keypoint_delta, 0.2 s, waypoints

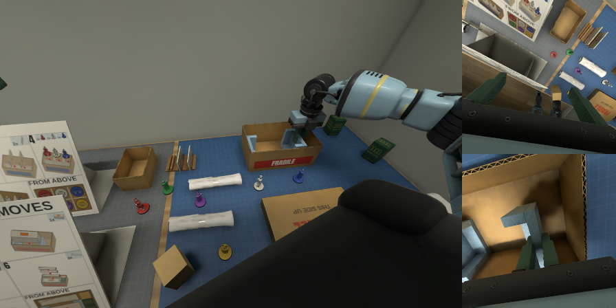R 273 407 479, 0 100 0, 99 0 12, 13. L -379 80 191, 0 100 0, 90 0 44, 110. Base. Head -26 46. Camera 506, 0 72 70, 100 0 0

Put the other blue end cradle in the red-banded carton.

R500513500504500501495500499 L500500500 B500500500
